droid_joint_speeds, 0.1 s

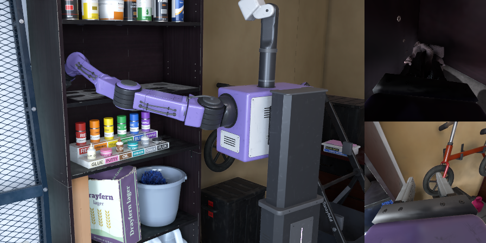R joints 93 51 43 139 -76 132 71, 459 -212 954, 99 -17 0, -17 -99 0, 55. L joints 109 57 85 51 50 62 11, 706 624 1178, 73 42 -55, 50 -87 1, 23. Torso joints 727. Base. Camera -1062 1056 1422, 83 -52 -22, -53 -85 0

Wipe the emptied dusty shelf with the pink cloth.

[0.02, 0.06, -0.05, 0.00, 0.03, -0.10, 0.11, 0.41, 0.09, 0.17, -0.07, 0.82, -0.13, 0.13, 0.28, 0.84, 0.000, -0.001, 0.000, 0.02]
